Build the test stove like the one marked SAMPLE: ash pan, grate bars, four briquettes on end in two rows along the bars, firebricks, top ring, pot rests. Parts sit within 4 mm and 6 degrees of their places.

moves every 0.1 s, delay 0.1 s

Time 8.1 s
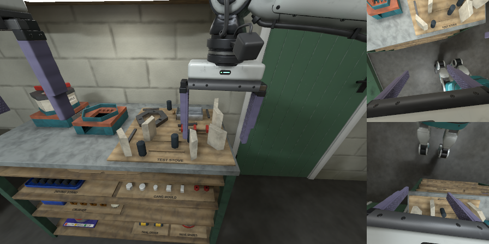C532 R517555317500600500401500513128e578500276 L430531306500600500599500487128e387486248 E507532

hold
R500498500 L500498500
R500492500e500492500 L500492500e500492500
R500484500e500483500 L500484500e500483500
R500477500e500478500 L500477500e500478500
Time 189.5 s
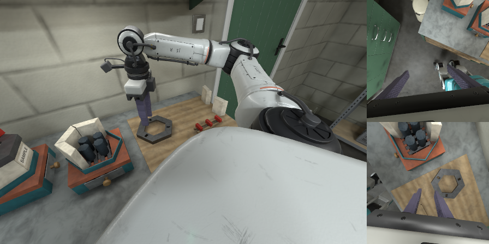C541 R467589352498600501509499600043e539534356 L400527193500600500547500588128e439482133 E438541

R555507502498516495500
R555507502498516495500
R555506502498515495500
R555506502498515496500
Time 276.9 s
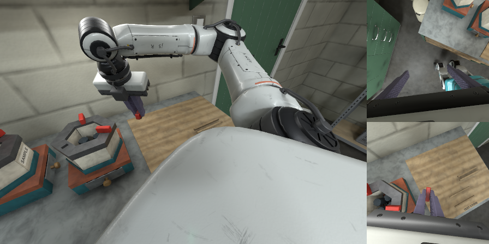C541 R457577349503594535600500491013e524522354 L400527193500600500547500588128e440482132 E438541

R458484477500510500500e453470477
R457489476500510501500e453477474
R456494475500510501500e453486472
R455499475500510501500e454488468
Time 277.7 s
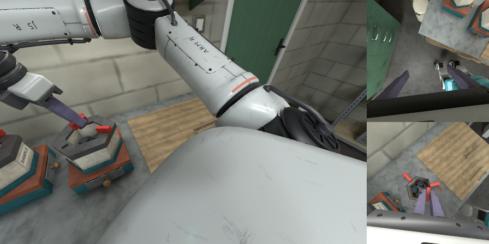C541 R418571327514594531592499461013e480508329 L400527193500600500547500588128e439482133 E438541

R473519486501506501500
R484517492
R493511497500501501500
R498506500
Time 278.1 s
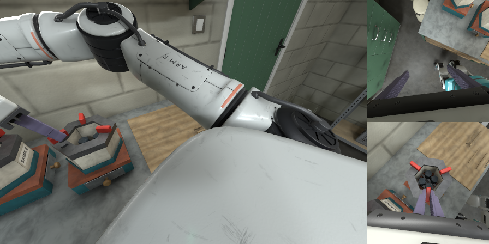C541 R406578321516594531588500453013e468514318 L400527193500600500547500588128e440482133 E438541

hold
R500500500
hold
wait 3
R500502499500500499500
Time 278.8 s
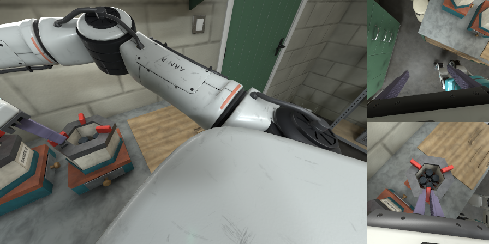C541 R405580320516594530588501452013e468515318 L400527193500600500547500588128e439482133 E438541

R501504499
R501505499
R500506500
R500506500
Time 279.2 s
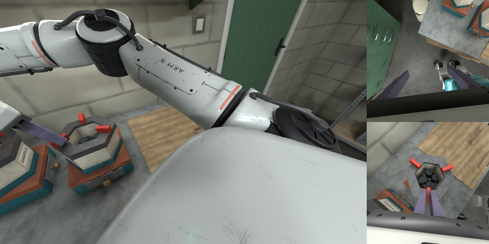C541 R406582320516594530588500452013e468516318 L400527193500600500547500588128e439482133 E438541

R500506499
R501505500
R501504500
R500502500
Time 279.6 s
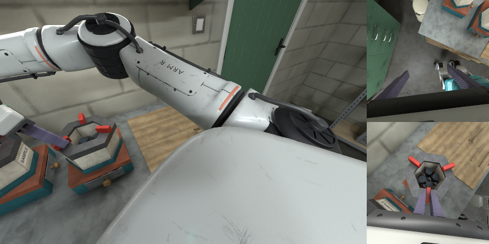C541 R406584320517594530588500452013e467517318 L400527193500600500547500588128e439482133 E438541

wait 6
R500500500500500500511
hold
hold
hold
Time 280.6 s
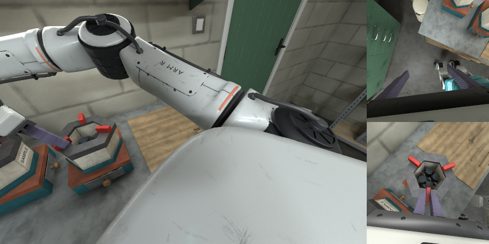C541 R406585320517594530588500452013e467517318 L400527193500600500547500588128e439482133 E438541

hold
hold
R500498500
R500493500
R500487498499500500540
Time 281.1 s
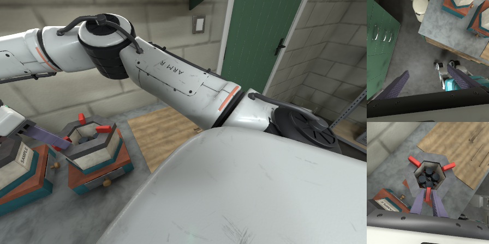C541 R406584320517594530588500452024e467517318 L400527193500600500547500588128e439482133 E438541

R501481494498500501540
R502481484496500502540
R504487471493500504540
R505494460490500505540
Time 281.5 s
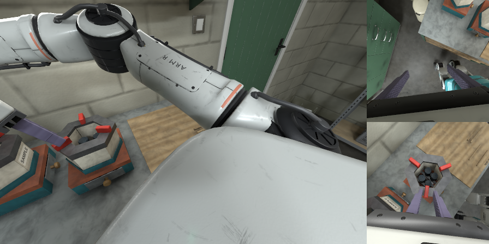C541 R406577317515595527588500452045e469513318 L400527193500600500547500588128e439482133 E438541

R506498454488500506536
R507499452488500506500
R507500453488500506500
R505500460490500505500
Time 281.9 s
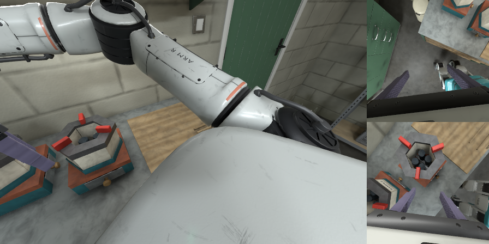C541 R409576295505599510588500453100e473511323 L400527193500600500547500588128e439482133 E438541

R503500473493501503500
R502500485495500501500
R501500494
R500501499499500500500
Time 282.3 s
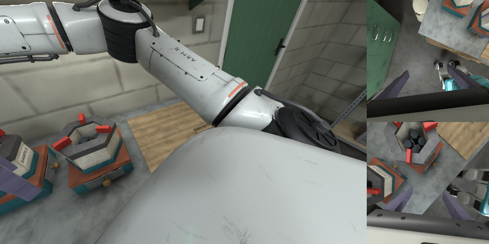C541 R410576285500600501588500452100e474512324 L400527193500600500547500588128e439482133 E438541

hold
hold
hold
hold
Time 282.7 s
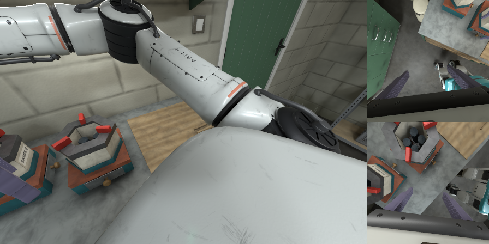C541 R410576284500600500588500452100e474512324 L400527193500600500547500588128e439482133 E438541

hold
hold
hold
hold
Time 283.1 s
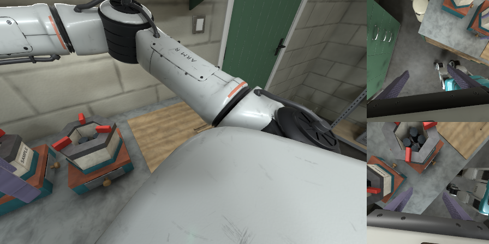C541 R410576284500600500588499452100e474512324 L400527193500600500547500588128e439482133 E438541

hold
hold
hold
hold
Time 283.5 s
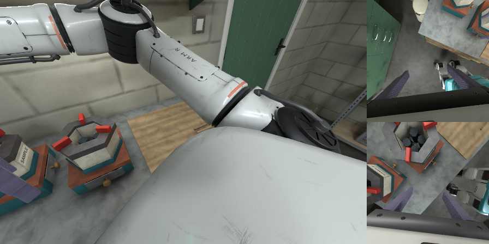C541 R410576284500600500588499452100e474512324 L400527193500600500547500588128e439482133 E438541

done
